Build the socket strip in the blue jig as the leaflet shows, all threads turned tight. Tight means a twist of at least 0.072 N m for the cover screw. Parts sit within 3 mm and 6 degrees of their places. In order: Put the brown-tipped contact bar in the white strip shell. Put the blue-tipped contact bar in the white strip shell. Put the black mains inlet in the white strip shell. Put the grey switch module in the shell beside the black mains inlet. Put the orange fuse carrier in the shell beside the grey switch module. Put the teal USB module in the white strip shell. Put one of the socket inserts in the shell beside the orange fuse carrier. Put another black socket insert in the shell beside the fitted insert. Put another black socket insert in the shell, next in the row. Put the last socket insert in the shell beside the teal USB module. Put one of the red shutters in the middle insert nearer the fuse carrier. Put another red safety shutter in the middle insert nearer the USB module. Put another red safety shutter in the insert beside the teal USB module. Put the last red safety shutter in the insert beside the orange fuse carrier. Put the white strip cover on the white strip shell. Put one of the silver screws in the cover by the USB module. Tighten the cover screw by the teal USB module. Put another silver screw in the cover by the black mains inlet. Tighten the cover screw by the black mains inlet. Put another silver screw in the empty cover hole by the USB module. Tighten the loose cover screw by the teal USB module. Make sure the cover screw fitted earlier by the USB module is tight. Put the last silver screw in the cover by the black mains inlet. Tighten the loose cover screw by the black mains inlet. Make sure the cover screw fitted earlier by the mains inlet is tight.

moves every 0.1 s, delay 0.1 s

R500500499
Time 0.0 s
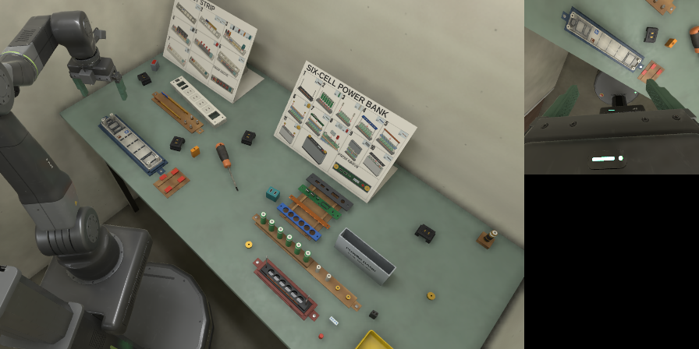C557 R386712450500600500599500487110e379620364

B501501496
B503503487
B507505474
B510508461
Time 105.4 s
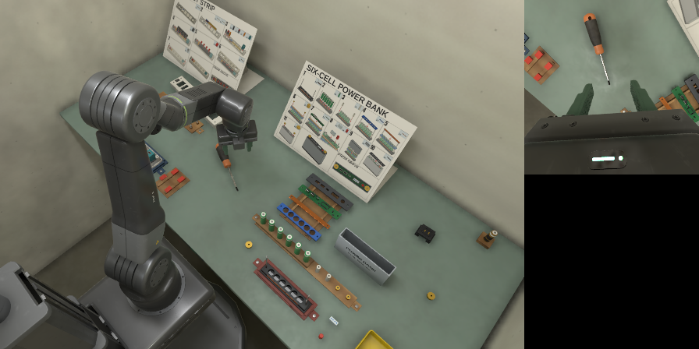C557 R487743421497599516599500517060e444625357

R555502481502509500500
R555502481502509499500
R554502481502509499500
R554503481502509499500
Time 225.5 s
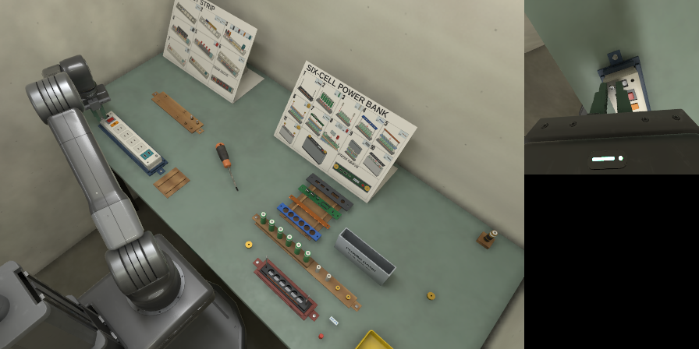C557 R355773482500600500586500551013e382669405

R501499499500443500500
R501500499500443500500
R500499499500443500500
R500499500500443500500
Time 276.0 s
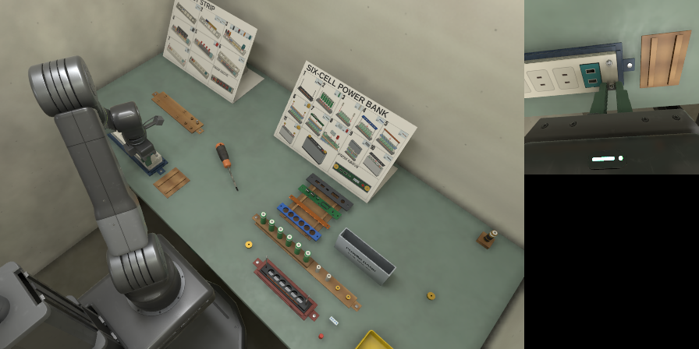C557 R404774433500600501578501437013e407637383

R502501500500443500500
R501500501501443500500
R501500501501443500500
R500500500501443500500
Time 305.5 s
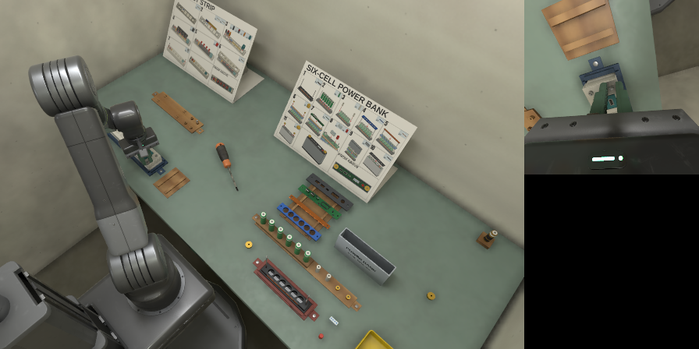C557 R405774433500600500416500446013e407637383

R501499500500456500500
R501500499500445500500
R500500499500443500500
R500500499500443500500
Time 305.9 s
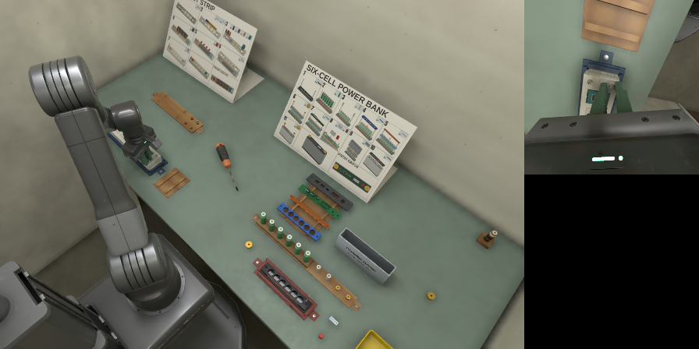C557 R405773433500600500466500406013e407637382

R501500499500447500500
R501499499500467500500
R500499499500488500500
hold
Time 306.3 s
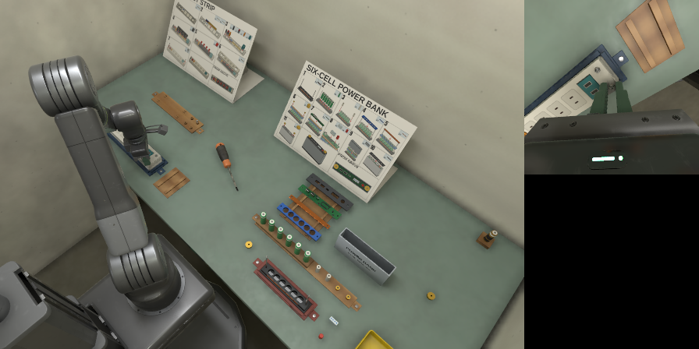C557 R405773433500600500525500403013e407637382

R501500500500500500487
R501500500
hold
hold
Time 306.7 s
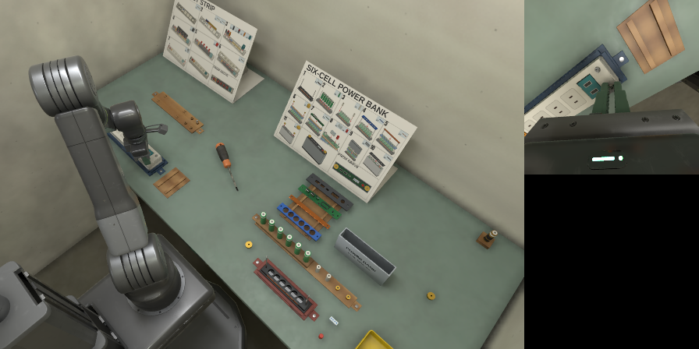C557 R405773433500600500526500403008e407637382

R500500499
R500504499
R500508499
R500513499
R500516499499504501500
R500517499499523501500
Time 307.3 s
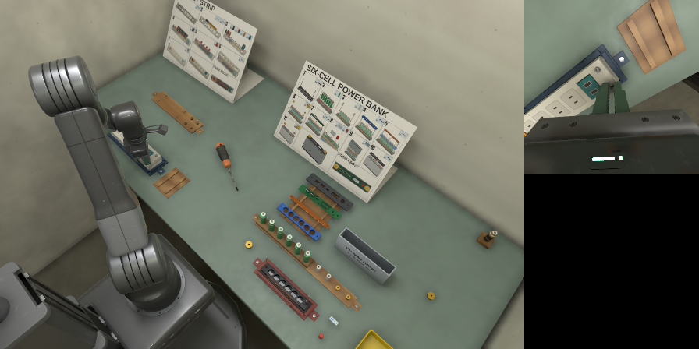C557 R405774433501600501526501403008e407637383

R500517499499545500500
R500517499499556500500
R500517499500558501500
R501517499500558501500
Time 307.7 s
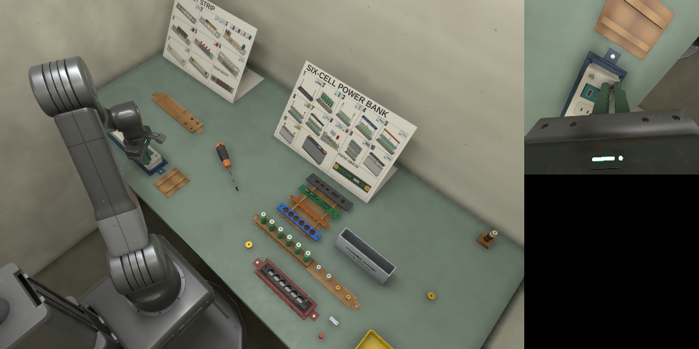C557 R405774433500600500473500404008e407638383

R501517499499554500500
R501517498499535500500
R501517498499514500500
hold
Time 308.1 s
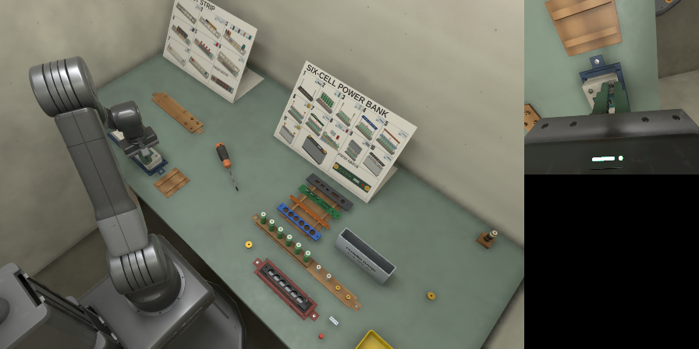C557 R405774434500600501418501443008e407638383

hold
R501509498
R501501498499500500510
R501500498499500500505
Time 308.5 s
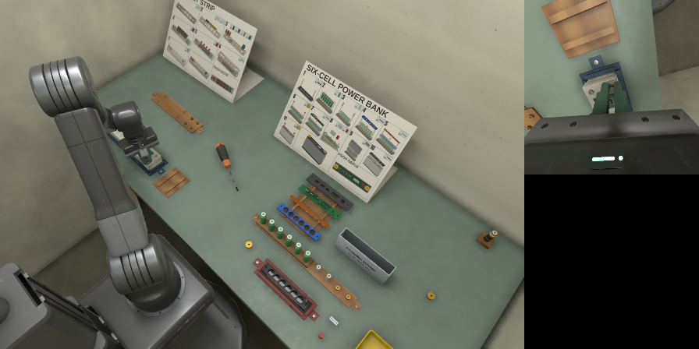C557 R405774434500600501416500446008e407638383

hold
hold
hold
R500499499
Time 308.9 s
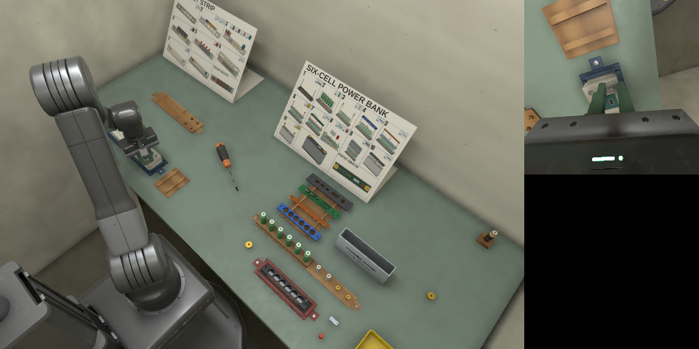C557 R405774433500600500416500445013e407638383

R500499499500499500500
R500495499501492500500
R502492500501485500500
R507493505500482500503
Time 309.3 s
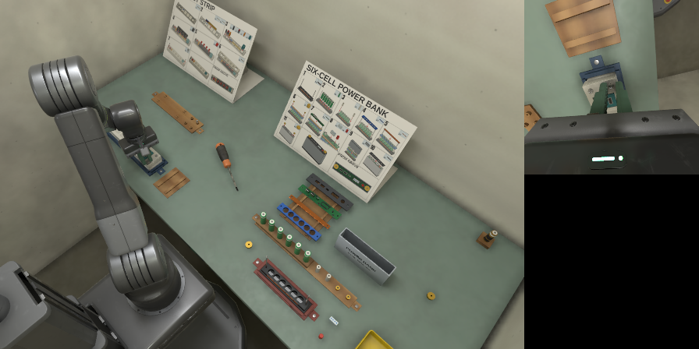C557 R405773433500600500421500439013e407637382

R513496511500481500500
R515499514500481500500
R515500513500479500500
R509501508500470500500
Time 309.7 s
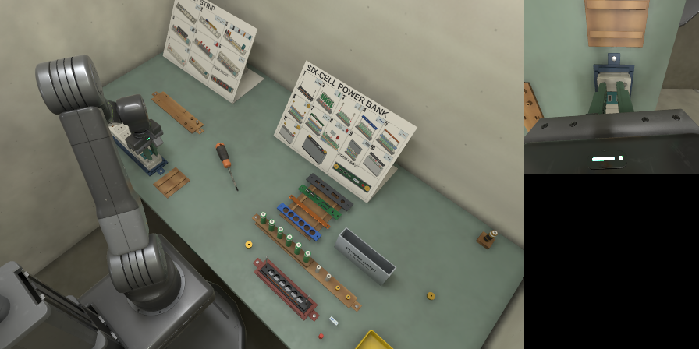C557 R410771438500600500441500419016e410637383

R504501503500459500500
R500500500500454500500
R500500499500455500500
R500503499500465500500
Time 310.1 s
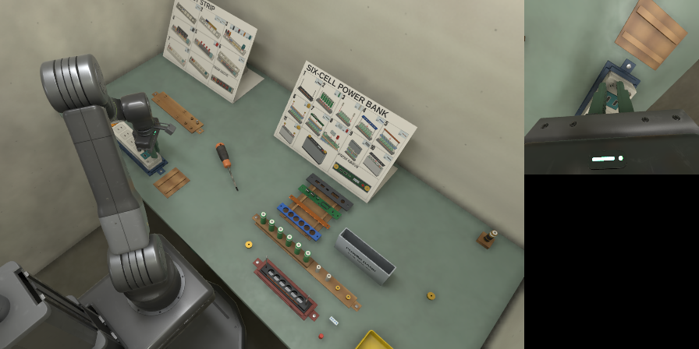C557 R412771440500600500496500400016e411638385

R500506499500476500500
R500505499500488500500
R501502499500496500500
hold
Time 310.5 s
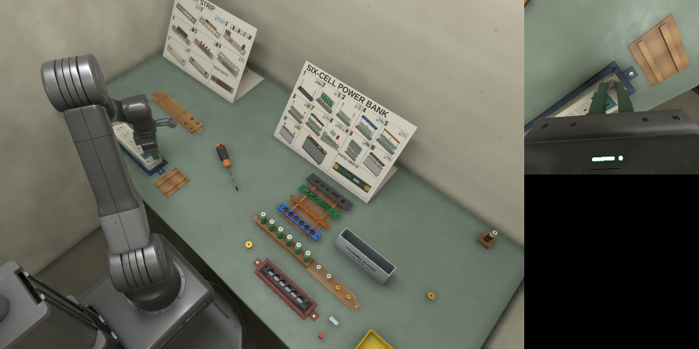C557 R411773440500600500526500403016e410639386

R500500499500500500484
hold
hold
R501499499
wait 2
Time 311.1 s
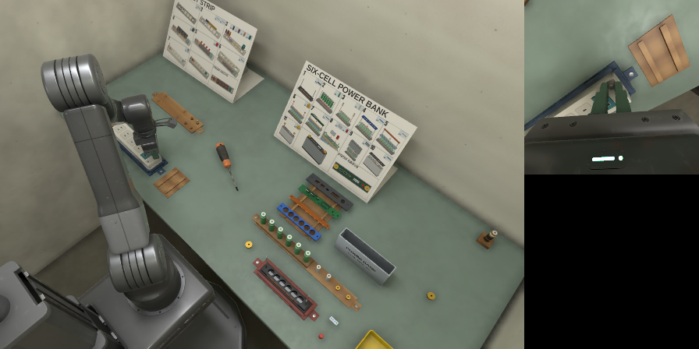C557 R411773440500600500526500403008e410639386

R500500499
R500503499
R500507499
R500511499
R500515499500504500500
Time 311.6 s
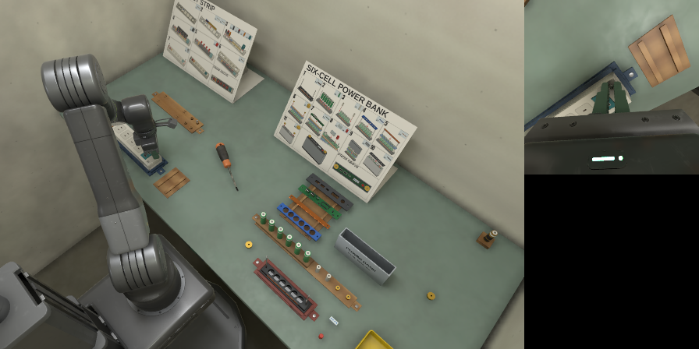C557 R412774440500600500526500403008e410639387

R500516499500523500500
R501516499499545501500
R501516499499555501500
R501516499499558500500
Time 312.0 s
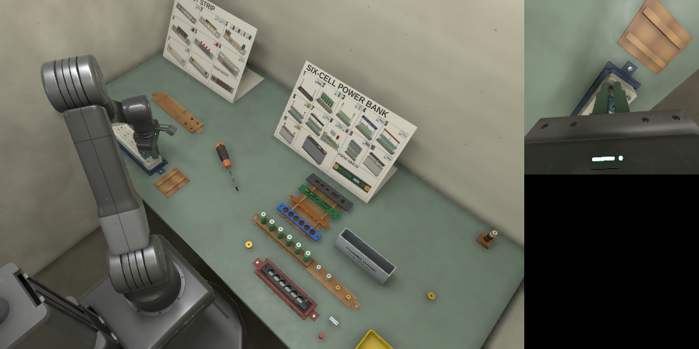C557 R412774440500600501484500401008e410639387

R500516499499558500500
R500516499500554500500
R501516499500535500500
R501516498499514500500
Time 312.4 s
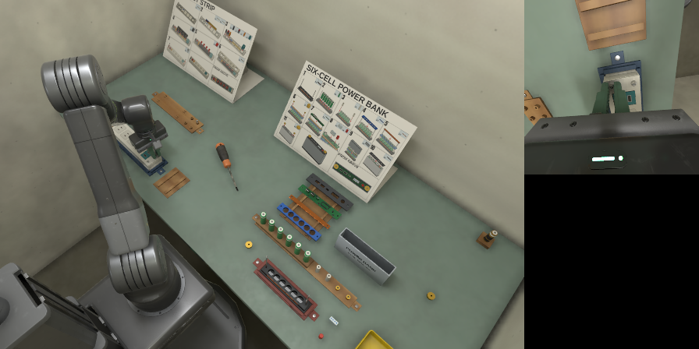C557 R411774440500600501419501441008e410639387

hold
hold
R501508498
R501501498499500500510
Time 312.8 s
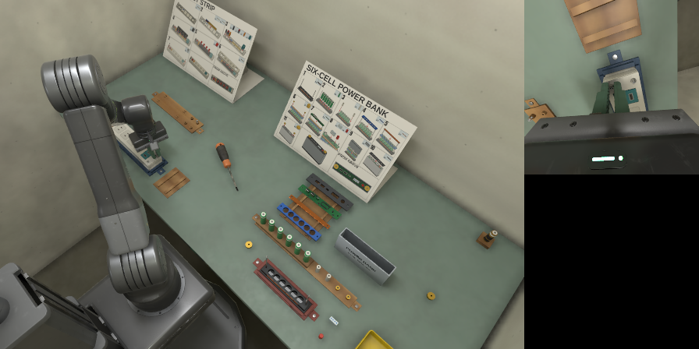C557 R411774440500600501416501445008e410639387

R501500498499500500505
hold
hold
hold
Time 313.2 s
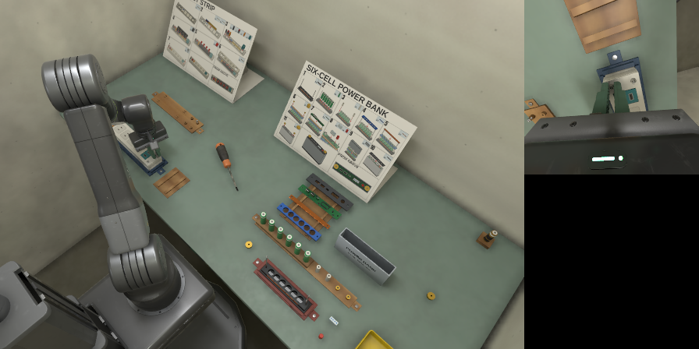C557 R411774440500600500416500445016e410639387

hold
R500498499
R500492499
R501486501500498500505
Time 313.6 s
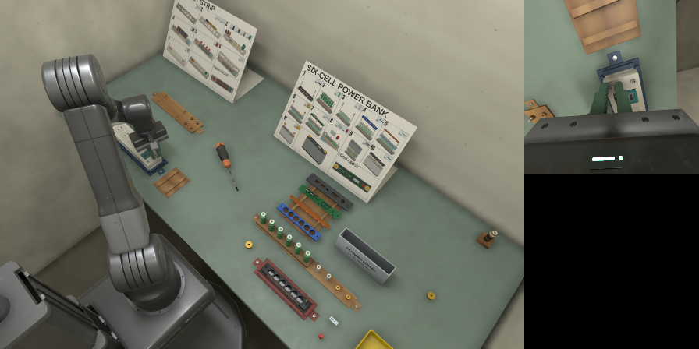C557 R412773439500600500416500445013e410639387

R506485508501485500500
R512487516500471500500
R516492521500463500500
R517496524500461500500
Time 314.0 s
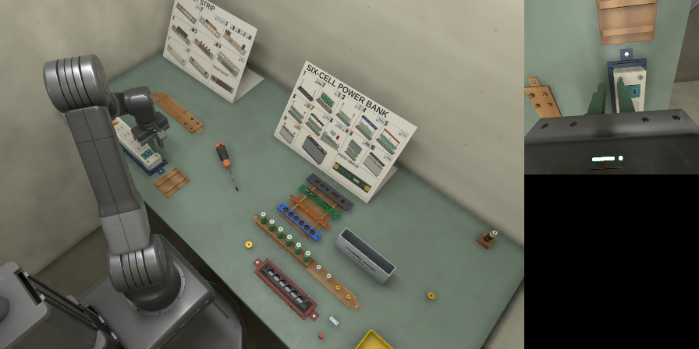C557 R415767444500600500435500424018e413637385

R517498524500461500500
R517498525500461500500
R517499524500461500500
R517500524500460500500
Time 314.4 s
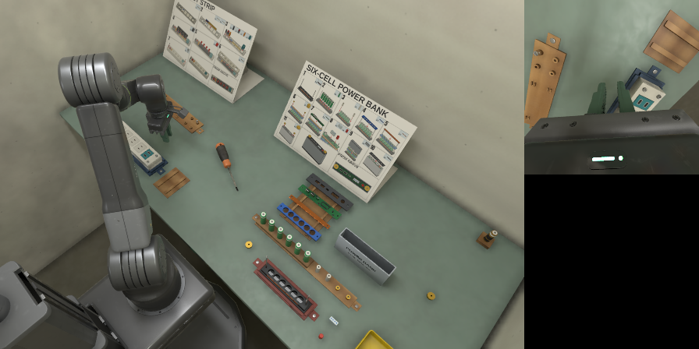C557 R422767455500600500487500401018e416641390

R517501524500460500500
R518501524501461500500
R517501524501461500500
R517502524500460500500
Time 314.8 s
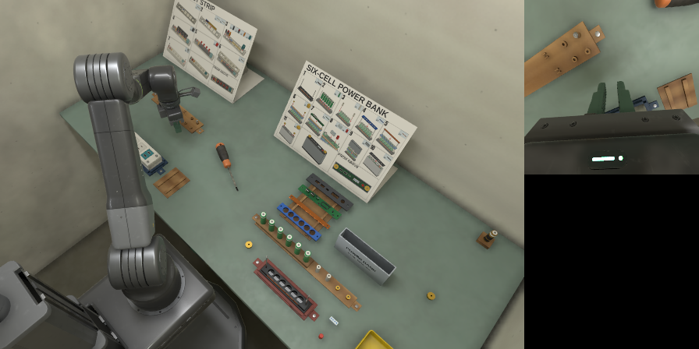C557 R428767464500600500537500407018e420645397

R517503524500460500500
R517504524501461500500
R517504523501461500500
R516506523500461500500
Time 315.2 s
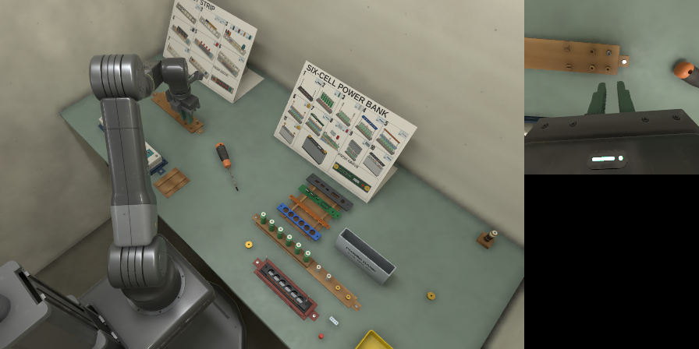C557 R436769477500600500586500449018e424652404

R514509520500464499500
R511511515501469499500
R506510508501481500500
R502509502
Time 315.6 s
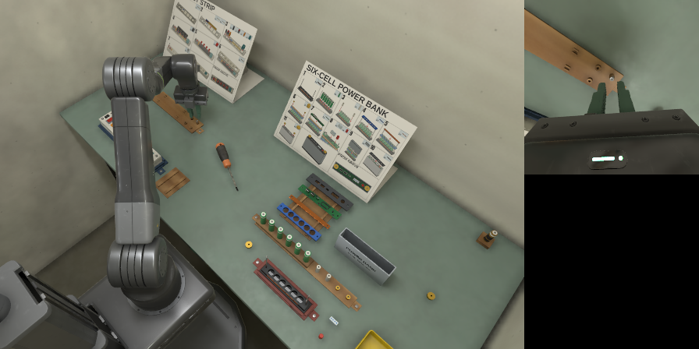C557 R442773485500600500600500496018e427659410

R500505499500499500500
hold
hold
R499506498
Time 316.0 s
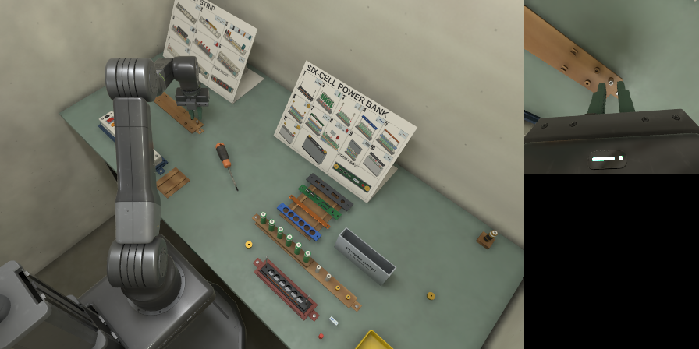C557 R442775485500600500600500498018e427661412

R499513497
R499513498
R500507499
R500503499
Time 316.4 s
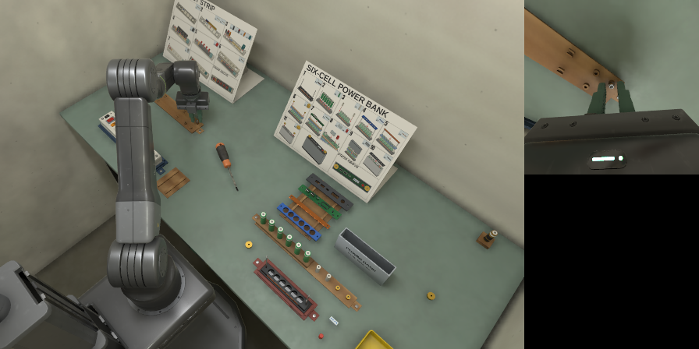C557 R442780485500600500600500498018e427663413

R500501498
hold
R500499499500500500482
hold
hold
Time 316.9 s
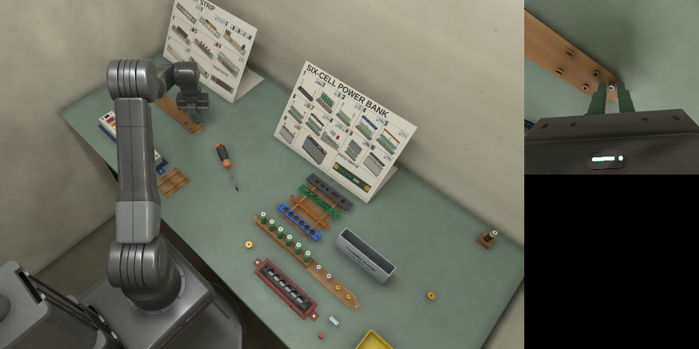C557 R442780484500600500600500498018e427663414

hold
hold
hold
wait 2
R500488499
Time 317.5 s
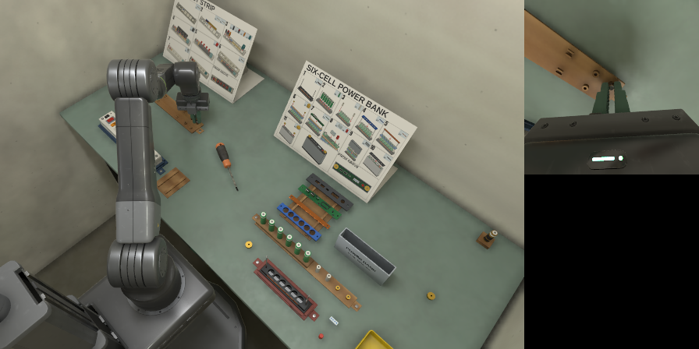C557 R442781484500600500600500498008e427664414

R499477499501497500500
R491473499501484500500
R481476499500471500500
R474482500499464500500
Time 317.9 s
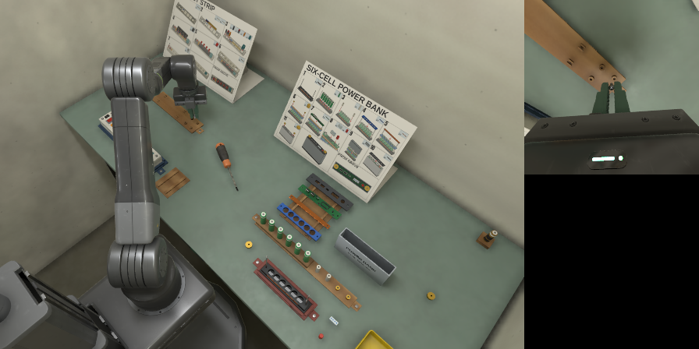C557 R439772485500600501599500514008e426659411

R470486500500462500500
R469489500500462500500
R468490500500462500500
R467492500500463500500
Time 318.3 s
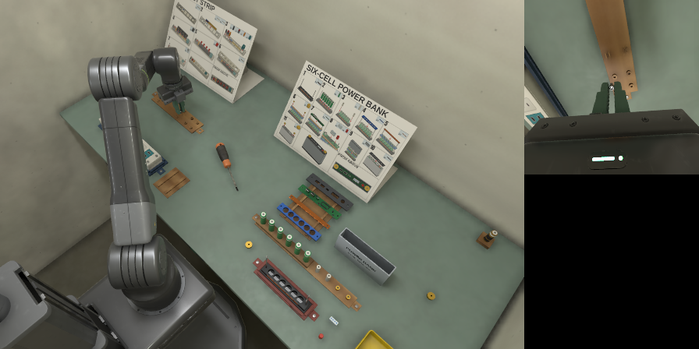C557 R427767485500600500577500564008e420657408

R467493500500463500500
R467493500500462500500
R467494500500462500500
R467495500501462501500
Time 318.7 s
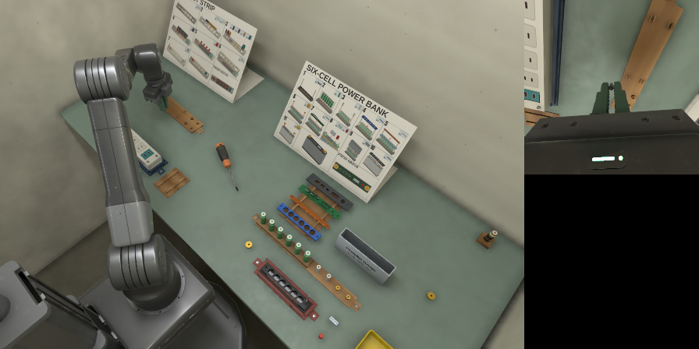C557 R414764486500600500538500593008e413657407

R467496500500462501500
R467496500500463500500
R467496501500463500500
R467497500501462500500
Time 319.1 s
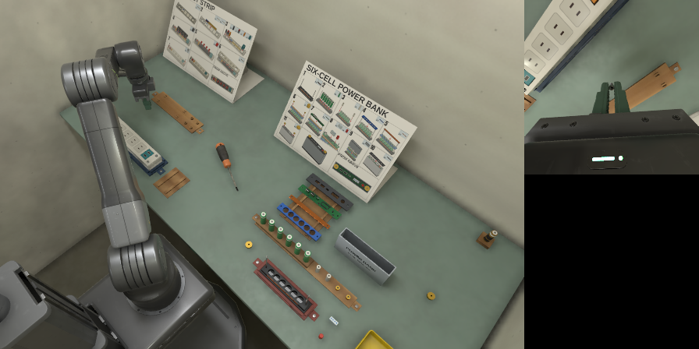C557 R398763486500600500476500597008e406658406

R467498500501462500500
R467498500500463500500
R467498500500463500500
R467499501500462501500
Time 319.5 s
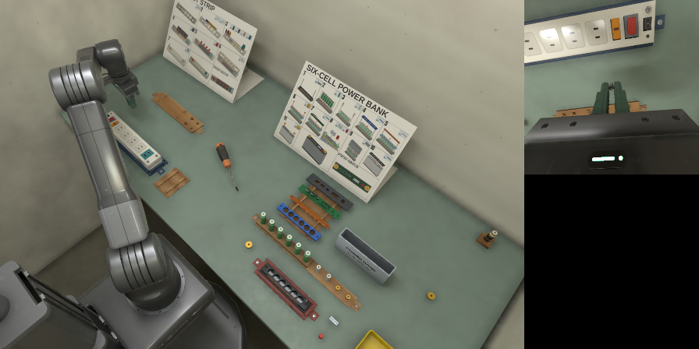C557 R386762487501600500433500574008e399660406

R467500500500462501500
R467502500500462500500
R468503500501463500500
R473507500500467500500
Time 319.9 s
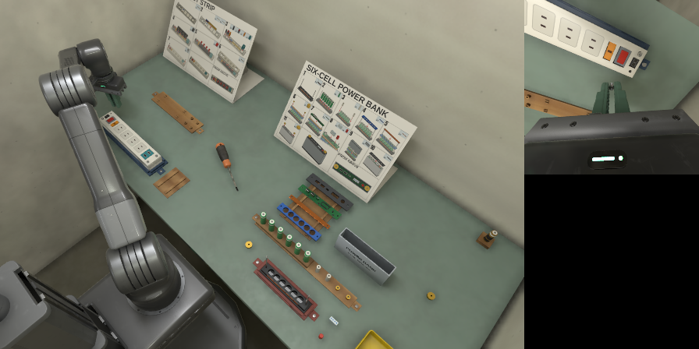C557 R370763488500600500402500520008e391664406

R479509500500472501500
R489510500500483501500
R497508500
R500505499
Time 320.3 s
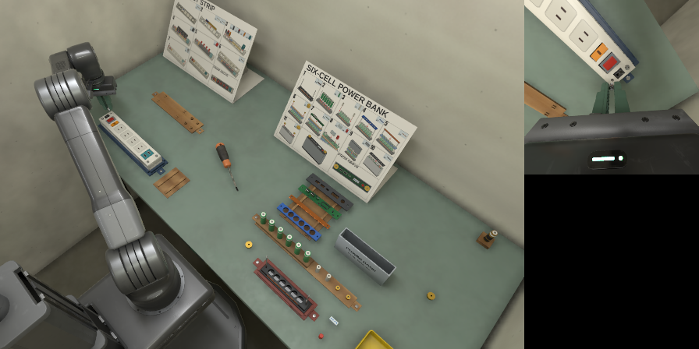C557 R362766488500600500401500487008e387668407

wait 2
R501499499
R501500499
R500504500
R499509500
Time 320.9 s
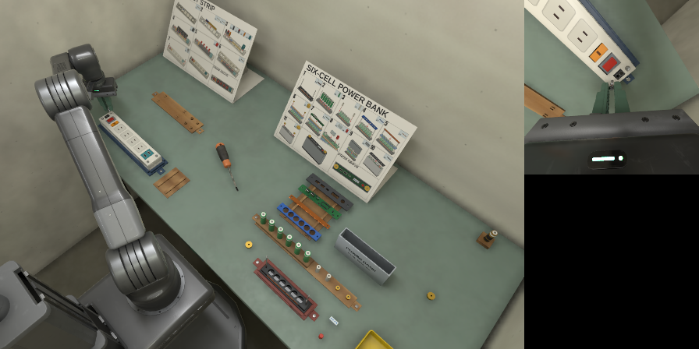C557 R362768488499600500401499487008e386669407

R499510500
R500507499
R500506499
R500506499
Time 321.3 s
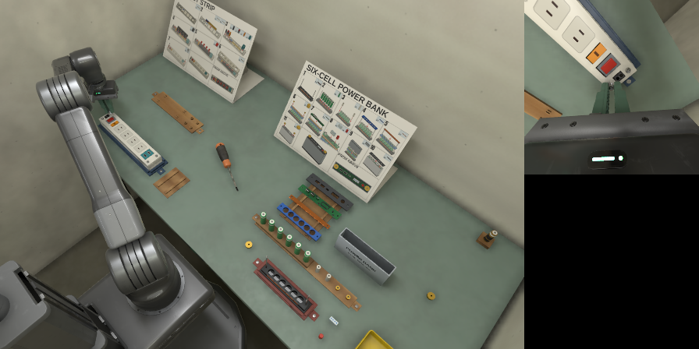C557 R362771488499600500401499487008e386671408

R500504499
hold
hold
R501500499500523500500
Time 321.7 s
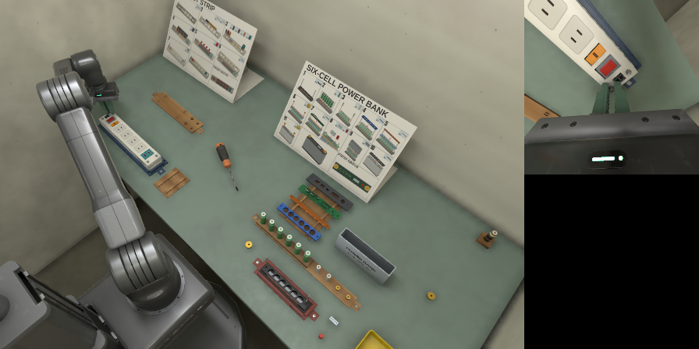C557 R362773488499600500401499487008e385672409

R501500499500545500500
R501500499500555500500
R500500499500555500500
R500500499500555500500
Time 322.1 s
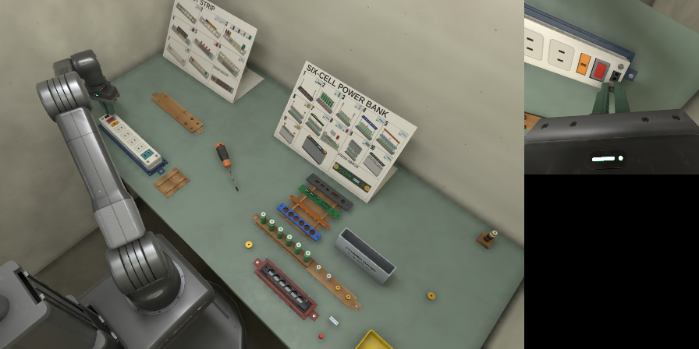C557 R362773488500600501408499539008e385672409

R500500499500555500500
R500500499500556500500
R500500499500556500500
R500500500500555501500
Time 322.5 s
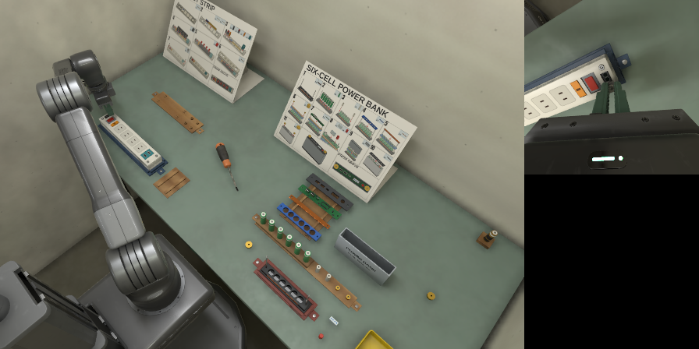C557 R362773488500600501465500594008e385672409

R500500500500555501500
R500500500500556500500
R500500499500556500500
R500500499500555500500
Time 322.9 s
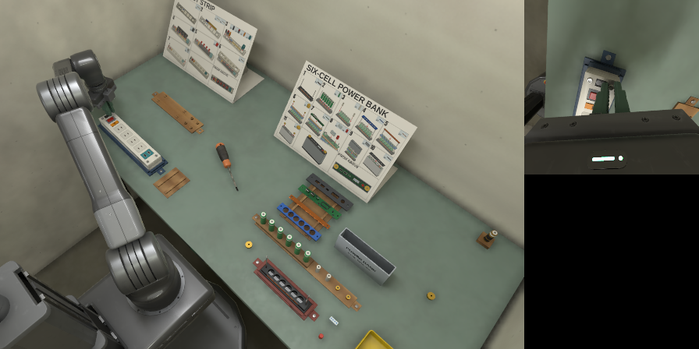C557 R362773488500600500545500590008e385672409

R500500499500555501500
R501500500500556501500
R501500500500556500500
R501500500500555500500
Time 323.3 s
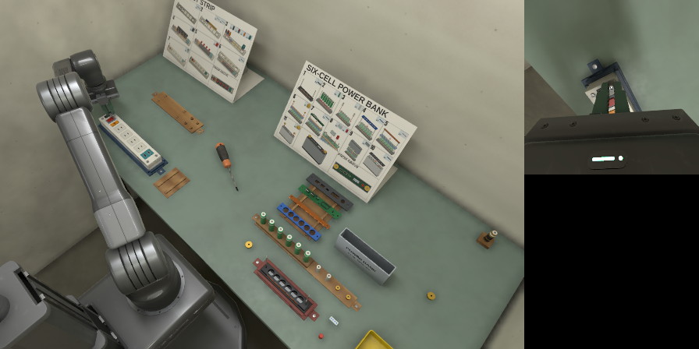C557 R362773488500600500592500539008e385672409

R501500500501555500500
R501500500501556500500
R501500499500556500500
R501500499500555500500
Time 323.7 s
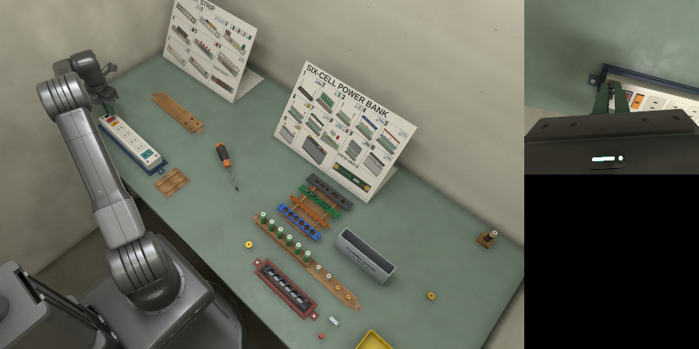C557 R362773488500600500586500450008e385672409

R501500499500555500500
R501500499500555500500
R501500499500556500500
R501500499500556500500
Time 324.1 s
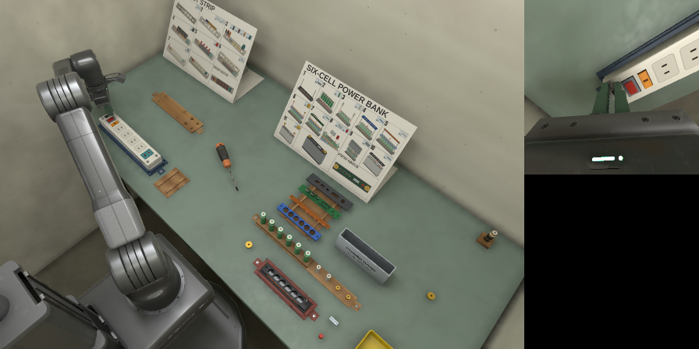C557 R362773488500600500523500403008e385672409

R501500499500555500510
R501500499500555500505
R501500499500552500500
R501500499500533500500
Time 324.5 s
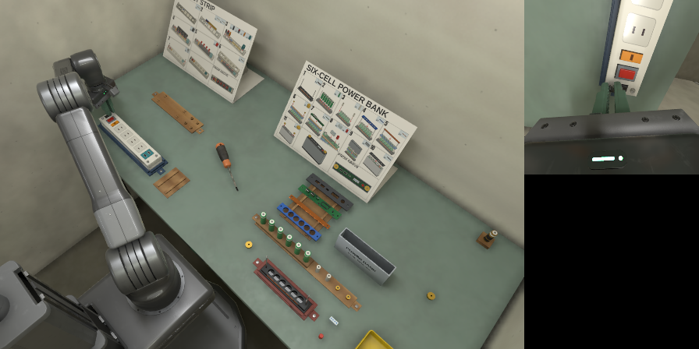C557 R362773488500600500445500417008e385672409

R500499499501512500500
hold
R500498499500500500500
hold
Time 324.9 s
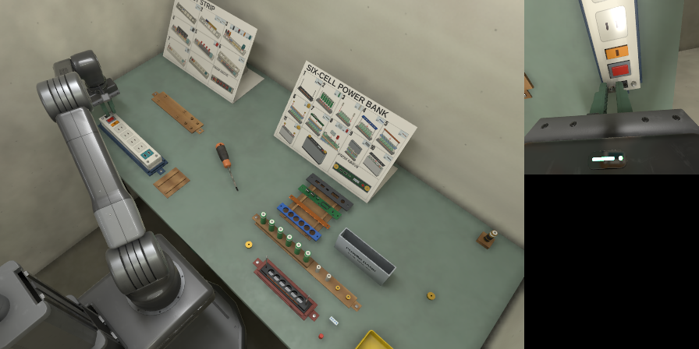C557 R362774488500600500423500437013e385672409

hold
hold
R500499499500477500500
R500499499500453500500
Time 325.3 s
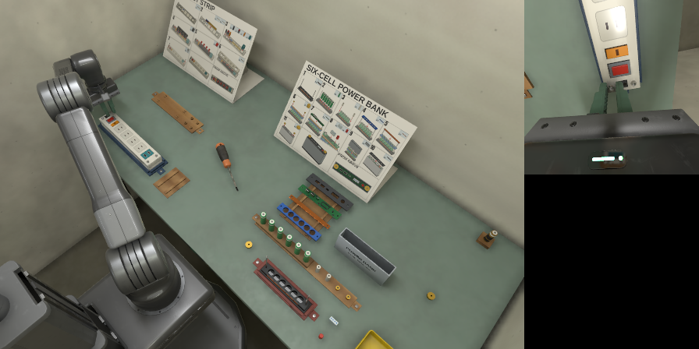C557 R362774488500600500423500437013e385672409

R500499499500443500500
R501499499500443500500
R501499499500444500500
R501499499500444500500
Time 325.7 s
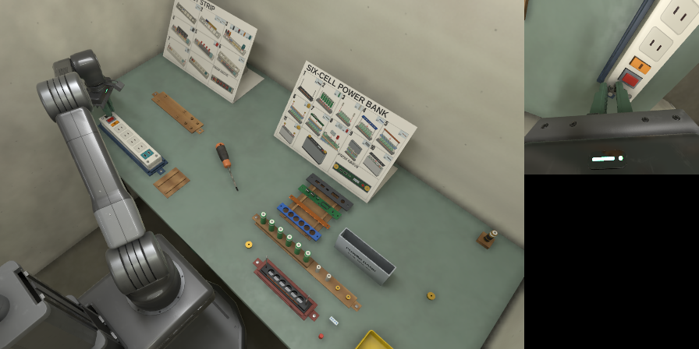C557 R362773488500600500497500400013e385672409

R500499499500443500500
R500499499500443500500
R500499499500443500500
R501499499500443500500
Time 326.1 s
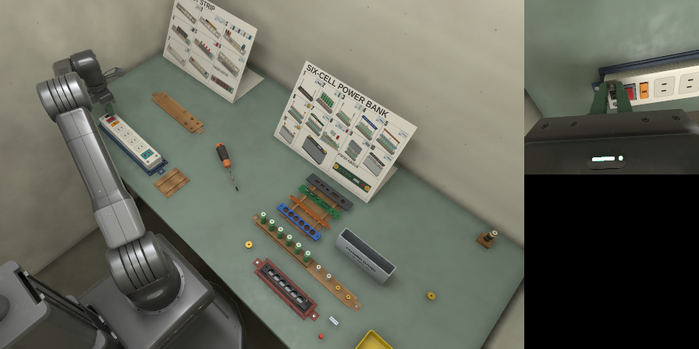C557 R362773488500600500564500424013e385672409

R501499499500443500500
R501499500500443500500
R500499500500443500500
R500500499500443500500
